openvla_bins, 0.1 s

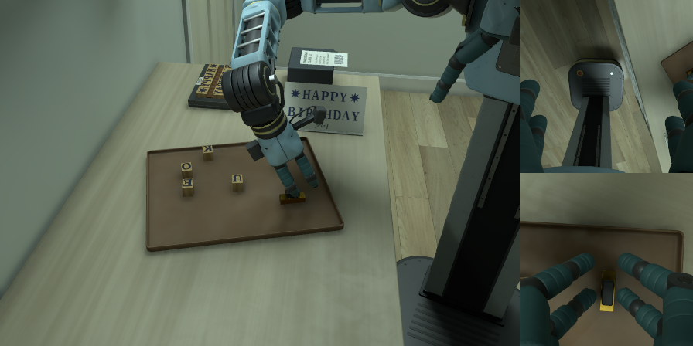R 73 12 925, 41 65 64, 24 60 -76, 19, tips 19 -18 131, 19 18 131, -19 17 131, -19 -18 131. L 283 -88 609, 0 79 61, -88 -29 37, 112, tips 19 66 131, 19 -66 131, -19 -66 131, -19 66 131. Base. Camera 629, 1 -79 -61

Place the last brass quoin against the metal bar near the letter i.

128 130 129 128 128 128 44 128 128 128 128 128 128 128 128 128 128 128 128 128 128 128 128 128 128 255 128 128 128 128 128 128 128 128 128 128 128 128 128 128 128
